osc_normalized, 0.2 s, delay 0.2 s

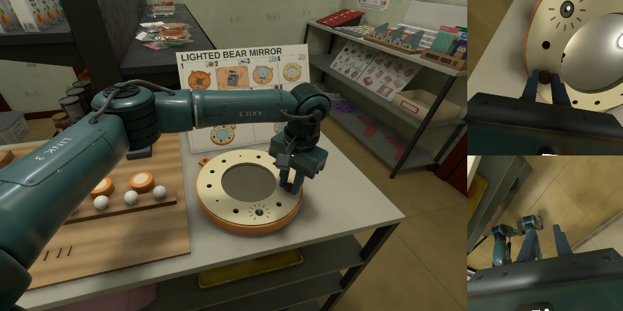R 316 -316 158, 0 0 -100, -6 -100 0, 30. L 506 10 55, 0 0 -100, 48 88 0, 23. Base. Head 17 39. Camera 110 25 448, 74 23 -63, 30 -96 0

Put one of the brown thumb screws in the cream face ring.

[0.000, 0.000, 0.000, 0.000, 0.000, 0.000, 0.45, -0.001, -0.003, 0.003, -0.012, 0.000, -0.701, 0.72, 0.000, 0.000, 0.000, 0.000, 0.000]
